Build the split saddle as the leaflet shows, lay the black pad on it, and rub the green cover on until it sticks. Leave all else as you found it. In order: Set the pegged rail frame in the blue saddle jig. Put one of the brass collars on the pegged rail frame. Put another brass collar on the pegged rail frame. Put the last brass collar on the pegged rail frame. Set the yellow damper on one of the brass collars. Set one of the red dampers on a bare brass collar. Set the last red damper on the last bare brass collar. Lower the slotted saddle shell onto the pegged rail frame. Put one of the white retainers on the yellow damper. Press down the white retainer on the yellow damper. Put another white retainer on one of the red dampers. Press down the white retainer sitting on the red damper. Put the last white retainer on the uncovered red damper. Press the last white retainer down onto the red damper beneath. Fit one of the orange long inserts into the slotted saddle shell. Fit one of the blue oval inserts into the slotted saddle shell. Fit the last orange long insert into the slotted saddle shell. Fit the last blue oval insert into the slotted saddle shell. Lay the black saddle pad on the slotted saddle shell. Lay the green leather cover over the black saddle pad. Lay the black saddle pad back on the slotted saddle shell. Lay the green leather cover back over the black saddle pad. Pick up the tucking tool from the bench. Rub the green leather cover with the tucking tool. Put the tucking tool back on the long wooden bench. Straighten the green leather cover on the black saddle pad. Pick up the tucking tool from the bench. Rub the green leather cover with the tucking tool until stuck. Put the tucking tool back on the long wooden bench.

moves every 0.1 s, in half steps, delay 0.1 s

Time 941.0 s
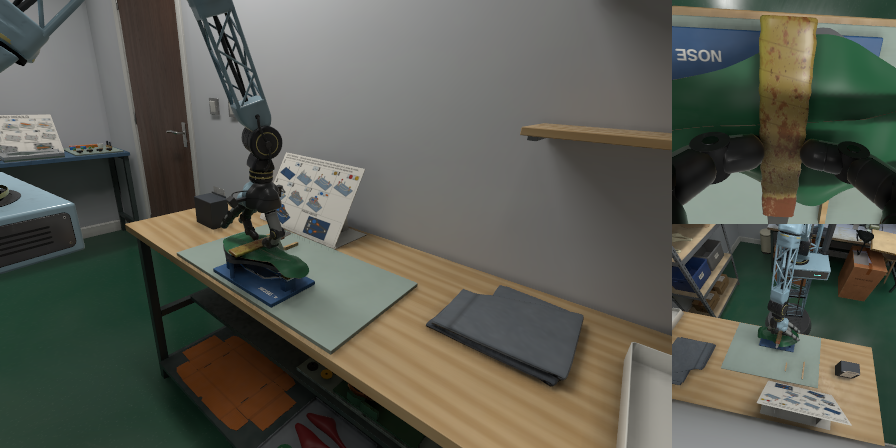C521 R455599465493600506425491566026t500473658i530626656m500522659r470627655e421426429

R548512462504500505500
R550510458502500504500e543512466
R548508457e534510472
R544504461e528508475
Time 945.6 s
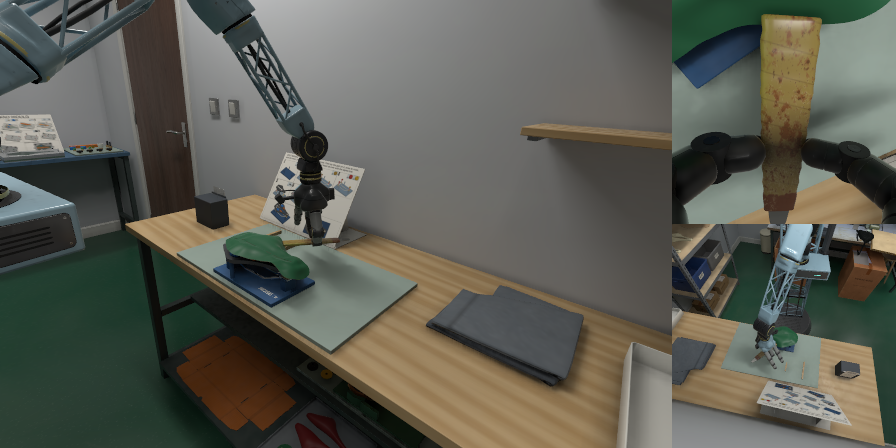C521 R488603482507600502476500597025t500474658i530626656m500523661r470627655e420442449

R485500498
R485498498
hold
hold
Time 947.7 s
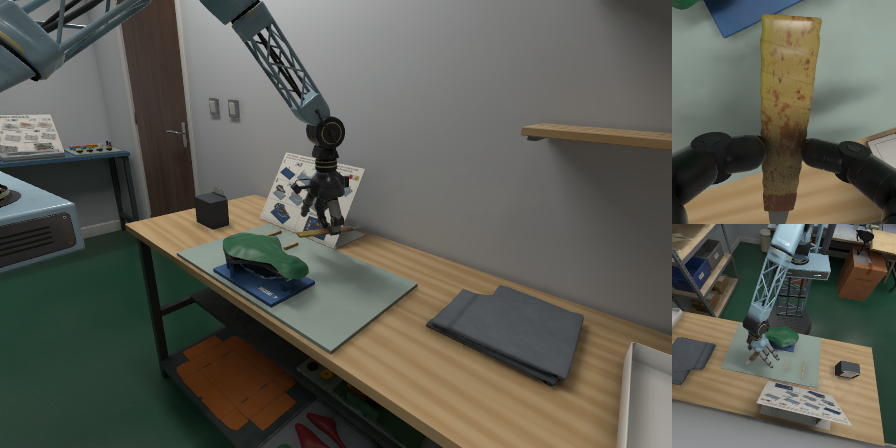C521 R501592480506600503459500591025t500474658i530626656m500523661r470627655e425439442

R499498502
hold
R503498495
R511488479502498501500
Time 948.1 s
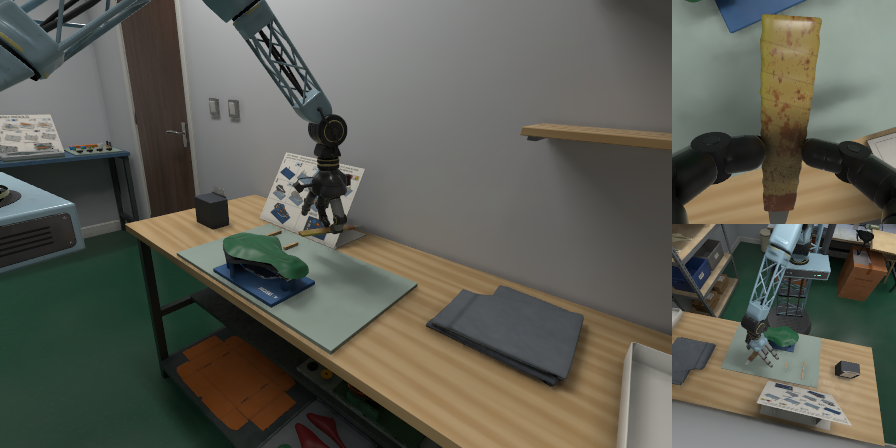C521 R501592480506600503459500591025t500474658i530626656m500523661r470627655e425439442

R522478457502494501500
R537476431503488499500
R545484415503484499500e536482440
R547494407503482502500e542488437
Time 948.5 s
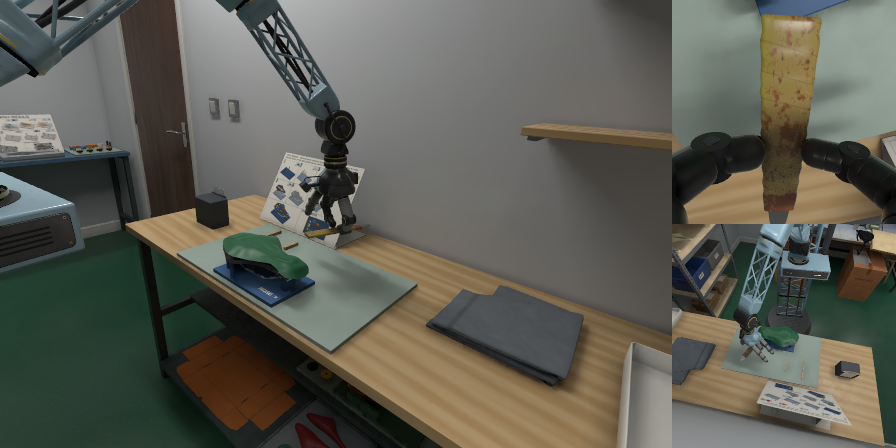C521 R508588467506600505451499587025t500474658i530626656m500523661r470627655e431435432

R547500407503482502500
R549504408503482502500
R547510407502482501500
R547516407502482501500
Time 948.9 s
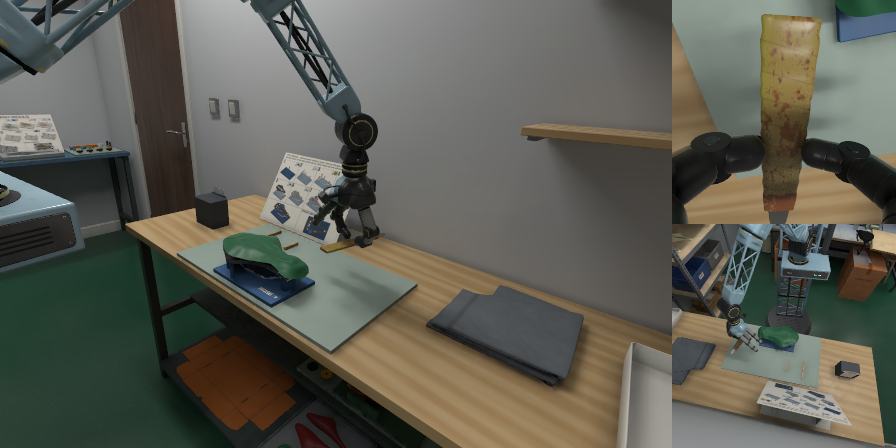C521 R518589447504600507439497580025t500474658i530626656m500523661r470627655e441434417

R548522410502482501500
R546532413503482502500
R544540416503482502500e555534440
R541550420502482501500
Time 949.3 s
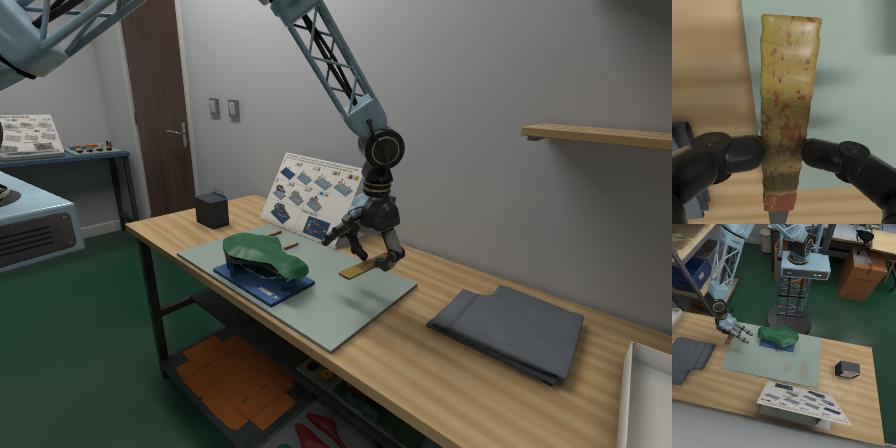C521 R528596427502600510429494570025t500474658i530626656m500523661r470627655e453440403

R539560428502482501500
R534574436502482501500
R528582449503482499500
R516584467503486499500
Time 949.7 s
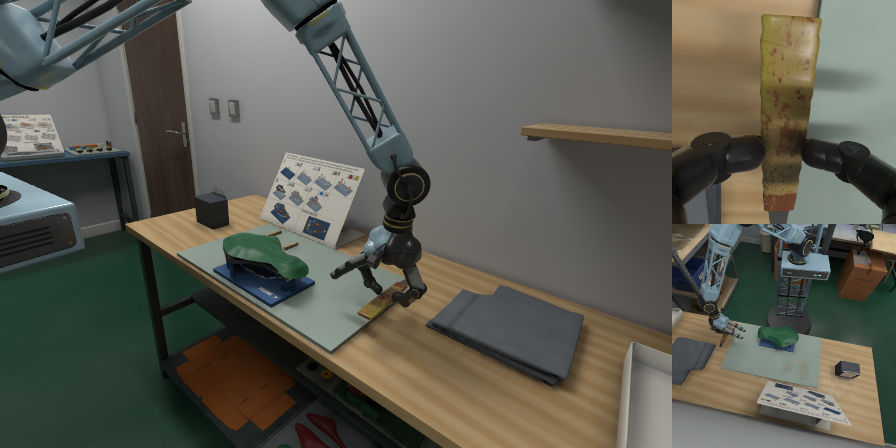C521 R535611414499599511420493559025t500474658i530626656m500523661r470627655e465452392

R508578484502490501500
R503562492500494500500e525546497
R501542498e514530504
R500520500e506514502
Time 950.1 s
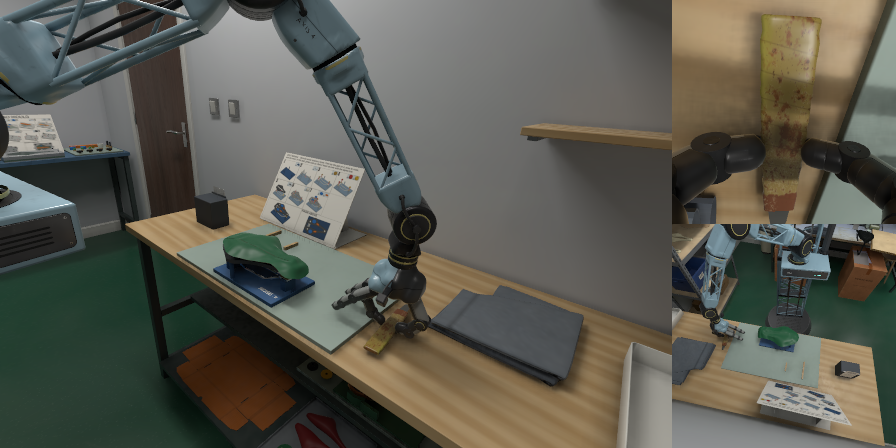C521 R537625411498599511417492555025t500474658i530626656m500523661r470627655e471463390

R498506499501500498500e502504501
hold
hold
Rt500506497m500490495
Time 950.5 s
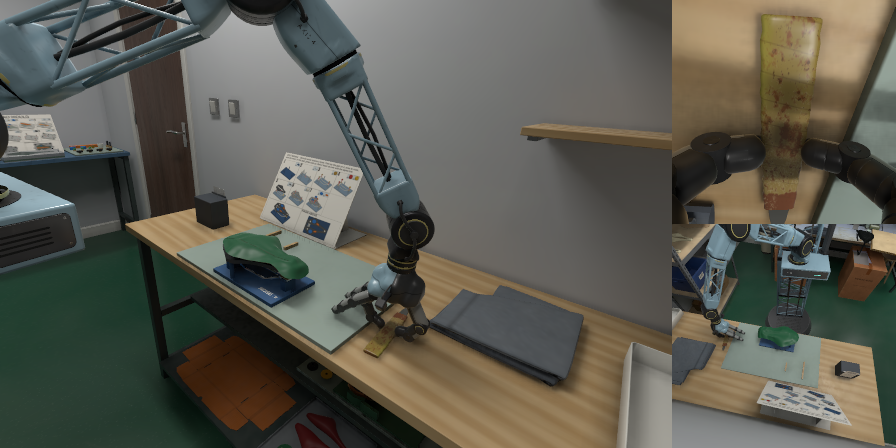C521 R536626411498599512417492555027t500473657i530626656m500524661r470627655e471463391

Rt500502499m500496498
Rt500499500m500501500
hold
Rt500499500
Rt500498500m500502500
Rt500496500m500504500
Rt500493500m500507500
Rt500495501i500499501r500499501
hold
Rr500498501
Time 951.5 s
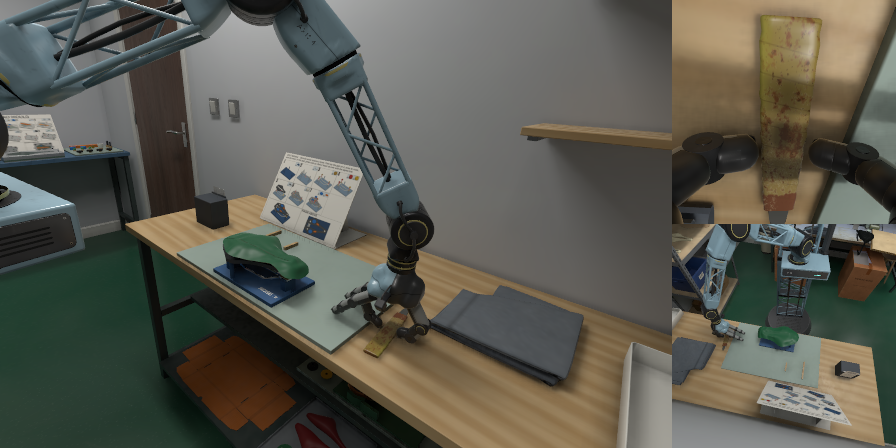C521 R536626411498599512417492555039t500468658i530626656m500530661r470626656e471463390

Rm500500499r500499501
hold
hold
hold
hold
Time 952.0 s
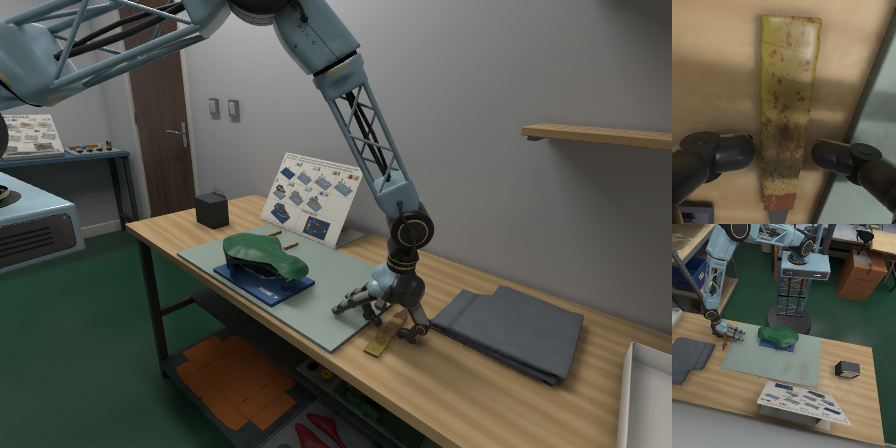C521 R537626411498599512417492555040t500467658i530625656m500530660r470625657e471463390

R500498500
R500492500
R500484500
R500468500
R500454500
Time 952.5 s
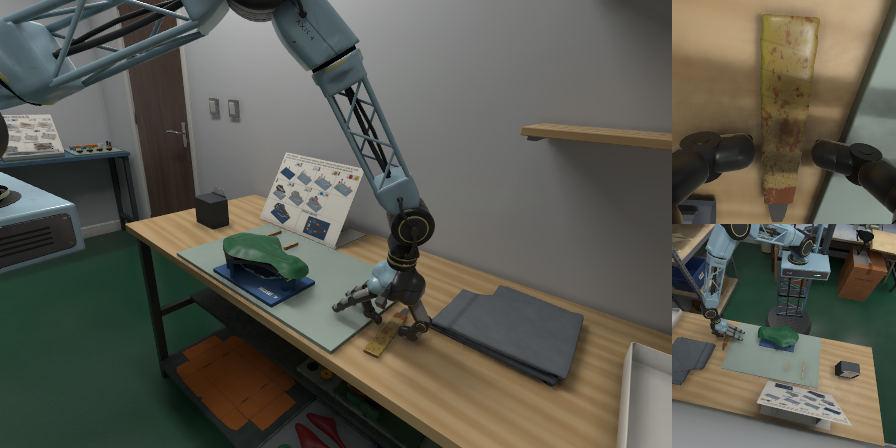C521 R537622411498599512417492555040t500467658i530625656m500530660r470625657e470460390

R500432500
R499416502
R500402500
R500400500499498502500
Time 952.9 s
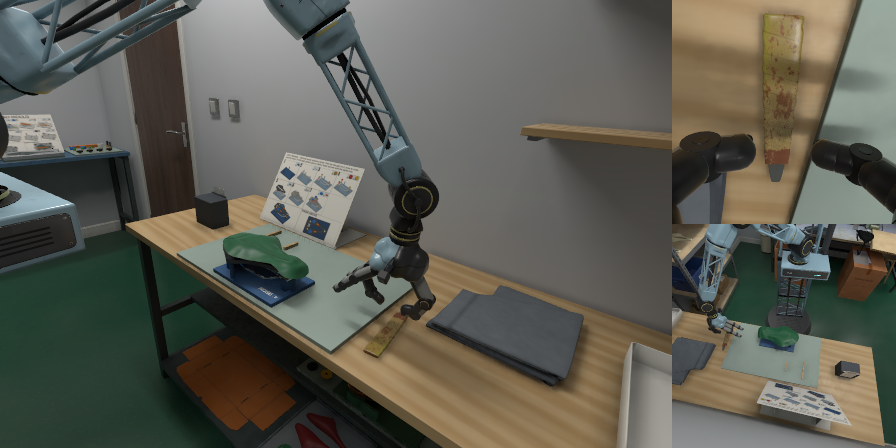C521 R536605411499599512417492555040t500467658i530625656m500530660r470625657e463449389

R500406500e460446503
R500420500
R500452500
hold
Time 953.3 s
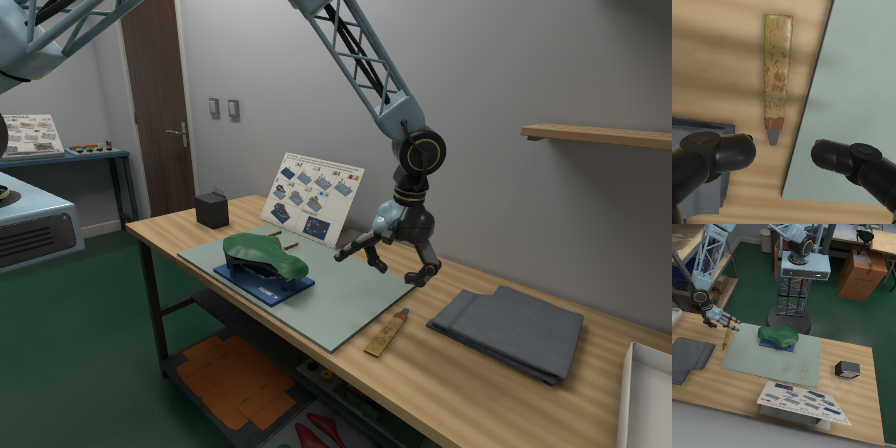C521 R536588411499599511416493554040t500467658i530625656m500530660r470625657e456439389

hold
hold
hold
hold
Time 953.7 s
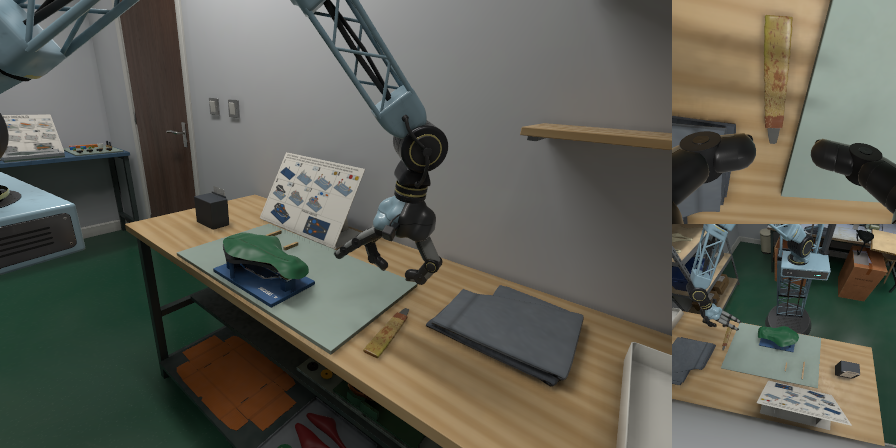C521 R536589411498599511417492554040t500467658i530625656m500530660r470625657e456439389

hold
hold
hold
hold
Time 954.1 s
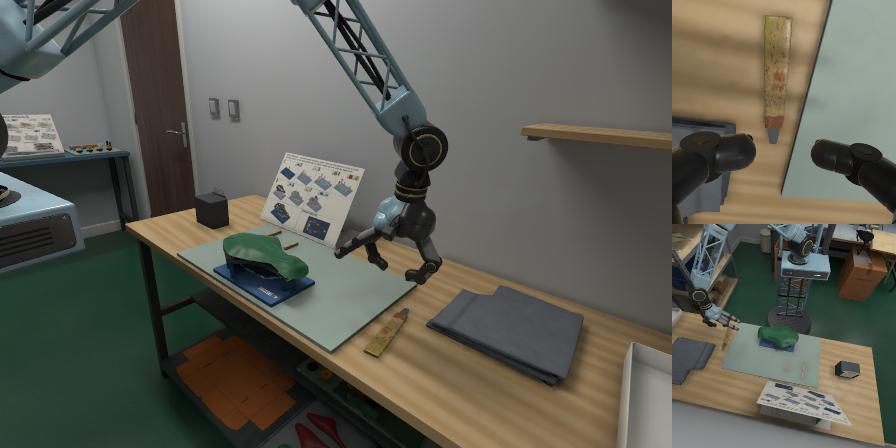C521 R536589411498599511417492554040t500467658i530625656m500530660r470625657e456439389

hold
hold
hold
hold
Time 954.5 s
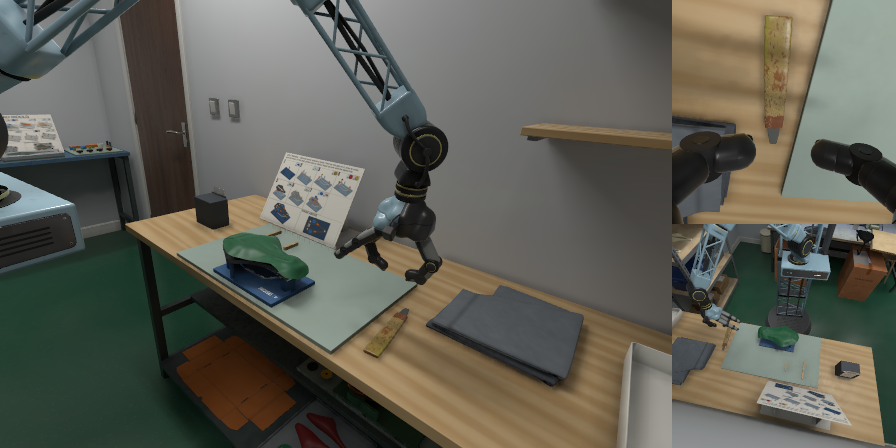C521 R537589411498599511417492554040t500467658i530625656m500530660r470625657e456439389

done
